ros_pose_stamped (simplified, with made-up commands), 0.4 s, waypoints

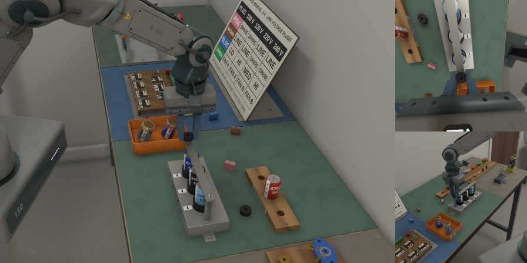R 511 136 969, 0 0 -100, -94 -33 0, 23. Base. Camera 620 -697 1592, -8 80 -59, 99 14 4
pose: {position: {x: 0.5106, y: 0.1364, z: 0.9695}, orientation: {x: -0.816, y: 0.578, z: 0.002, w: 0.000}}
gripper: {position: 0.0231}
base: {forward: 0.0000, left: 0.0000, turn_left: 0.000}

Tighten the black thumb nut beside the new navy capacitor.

pose: {position: {x: 0.5113, y: 0.1361, z: 0.9693}, orientation: {x: -0.470, y: 0.883, z: 0.000, w: -0.003}}
gripper: {position: 0.0132}
